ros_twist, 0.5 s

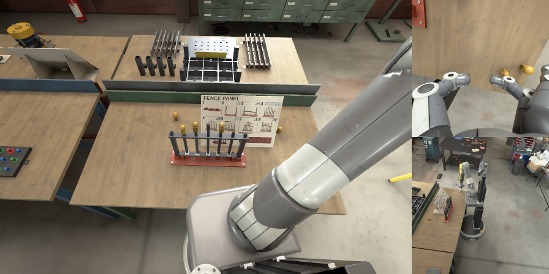R 241 -362 169, 8 6 -100, -5 -100 -6, 37, tips 0 -32 158, 30 124 157, 0 29 160, -30 124 157. Base. Head -10 58. Camera 8 144 957, 52 -9 -85, -17 -98 0

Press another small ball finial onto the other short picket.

twist: {linear: {x: -0.096, y: -0.174, z: -0.144}, angular: {x: -0.09, y: 0.15, z: -0.75}}
gripper: {position: 0.037}
thumb: {thumb_x: 0.000, thumb_y: 0.000, thumb_z: 0.000}
index: {index_x: 0.000, index_y: 0.000, index_z: 0.000}
middle: {middle_x: 0.000, middle_y: 0.000, middle_z: 0.000}
ring: {ring_x: 0.000, ring_y: 0.000, ring_z: 0.000}
cmd_vel: {linear: {x: 0.000, y: 0.000}, angular: {z: 0.000}}
head: {pan: 0.00, tilt: 0.00}
